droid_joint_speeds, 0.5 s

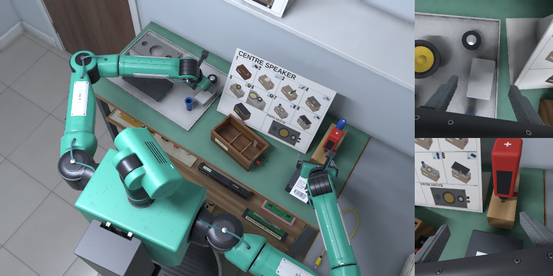R joints 98 101 -100 133 -116 44 31, 496 -440 171, 75 14 -65, 19 -98 0, 110. L joints 91 32 -94 99 -109 71 52, 671 84 118, 40 -12 -91, -32 -95 -1, 80. Torso joints 615. Base. Camera -238 -324 1506, 43 19 -88, 41 -91 1

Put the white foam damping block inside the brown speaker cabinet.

[0.00, 0.00, 0.00, 0.00, 0.00, 0.00, 0.00, 0.00, -0.04, -0.01, -0.02, -0.02, -0.05, -0.04, 0.01, 0.27, 0.000, 0.000, 0.000, 0.000]
